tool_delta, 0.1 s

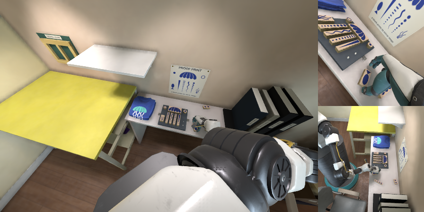R 293 757 395, 0 100 0, -8 0 100, 70, tips 15 4 124, 24 89 125, 6 89 125, -10 40 66, -22 39 59. Base. Head -34 52. Camera 806, 0 79 62, 100 0 0

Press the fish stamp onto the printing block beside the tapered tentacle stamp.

R499500505500500500501t500500500i500500500m500500500r500500499l501500499 B500500500 E501500
